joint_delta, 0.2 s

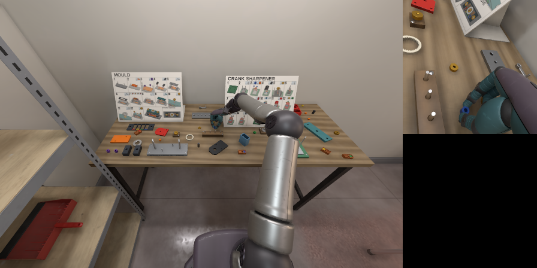R joints 17 59 27 55 15 56 -61, 709 72 804, -14 11 -98, 61 79 0, 1, tips 15 34 124, 17 56 126, 6 45 64, -10 41 57, -21 41 52. Torso joints 529. Base. Head 0 45. Camera 25 153 1417, 71 0 -71, 0 -100 0

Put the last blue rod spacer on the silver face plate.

R537421495573518477542499t502506498i500495498m500500501r499502499l500500501
